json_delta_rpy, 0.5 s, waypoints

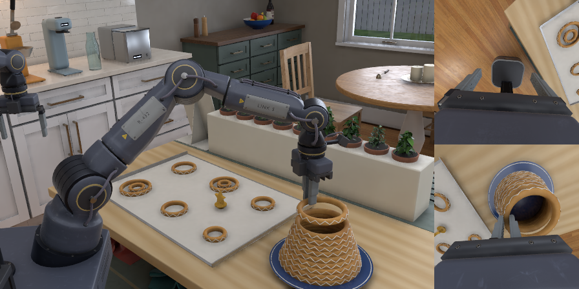R 106 -751 167, 0 0 -100, -94 -34 0, 11. L 443 49 275, 0 0 -100, 0 -100 0, 110. Base. Camera -877 -462 728, 93 -5 -37, -8 -100 -4

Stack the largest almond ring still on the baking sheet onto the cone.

{"right": {"position": {"x": 0.1, "y": 0.6, "z": -7.8}, "rotation": {"roll": -0.2, "pitch": 0.1, "yaw": -0.1}, "grip": 0.00}, "left": {"position": {"x": 0.0, "y": 0.1, "z": 0.0}}}
